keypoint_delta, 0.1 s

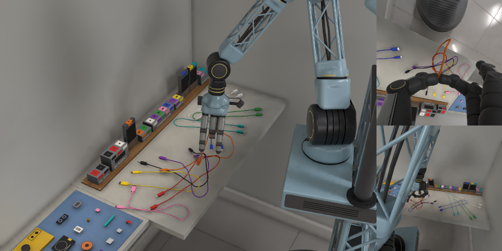R 72 1248 1557, -6 99 -14, -14 -15 -98, 0, tips 0 -12 157, 30 94 176, 0 6 159, -30 94 176. Base. Camera 2290, -1 61 79, 100 2 0

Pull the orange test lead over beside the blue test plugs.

R493499511506500497517500497t500511494i500500500m500482488r500500500 B500500500
